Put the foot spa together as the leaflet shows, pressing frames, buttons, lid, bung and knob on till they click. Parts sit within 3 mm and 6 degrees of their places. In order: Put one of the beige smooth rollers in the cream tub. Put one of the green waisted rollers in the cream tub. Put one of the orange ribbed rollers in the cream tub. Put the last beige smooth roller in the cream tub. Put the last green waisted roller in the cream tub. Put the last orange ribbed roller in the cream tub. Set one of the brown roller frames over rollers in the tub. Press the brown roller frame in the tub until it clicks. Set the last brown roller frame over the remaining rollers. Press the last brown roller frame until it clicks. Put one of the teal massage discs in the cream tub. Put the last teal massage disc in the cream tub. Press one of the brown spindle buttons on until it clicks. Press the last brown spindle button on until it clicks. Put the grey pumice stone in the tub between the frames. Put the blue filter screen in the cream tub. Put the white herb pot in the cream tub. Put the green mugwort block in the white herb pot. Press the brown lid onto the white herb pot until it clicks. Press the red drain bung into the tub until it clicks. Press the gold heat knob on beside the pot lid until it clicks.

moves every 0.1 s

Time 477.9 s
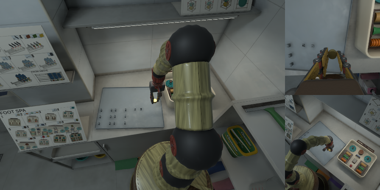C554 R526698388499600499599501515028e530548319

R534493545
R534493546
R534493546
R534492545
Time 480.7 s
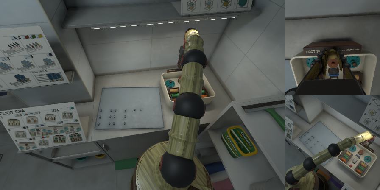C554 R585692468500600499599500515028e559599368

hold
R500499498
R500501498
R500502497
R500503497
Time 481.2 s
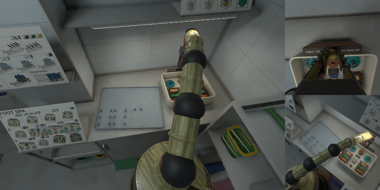C554 R585693468500600499599500515028e559599368

R500503497
R500503498
R500503498
R500502498
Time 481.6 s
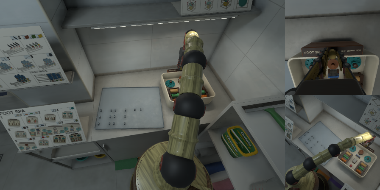C554 R585696468500600499599500515028e559600369

R499503498
R500505498
R500504498
R500503498
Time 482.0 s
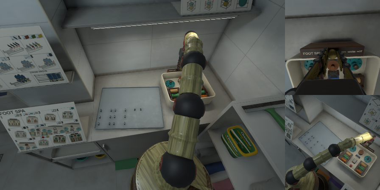C554 R585698468500600499599500515028e559601369

R499504497
R499506497
R499508497
R499509497
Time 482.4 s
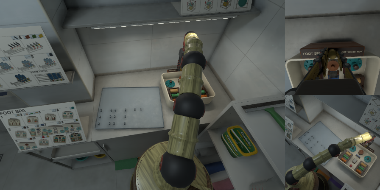C554 R585698469500600500599500515028e560602370

hold
R499506497
R500503497
R500501498
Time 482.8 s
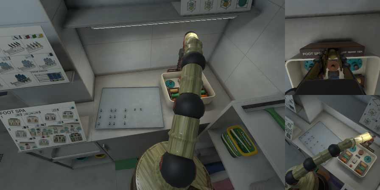C554 R585698469500600500599500515028e560602370

R500499498
hold
hold
R500497498
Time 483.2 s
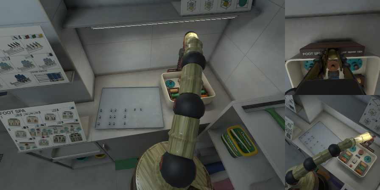C554 R585698468500600499599500515028e560602370

hold
hold
hold
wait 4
R499498498500500500510
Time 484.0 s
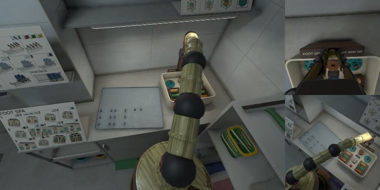C554 R585698468500600499599500515028e559601369

hold
hold
hold
R499498497
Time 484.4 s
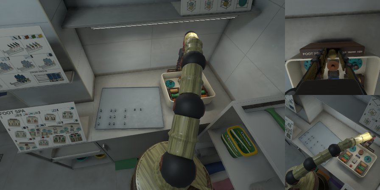C554 R585698468500600499599500515038e559601369

hold
R500497498
R500490498
R500482497500500500540
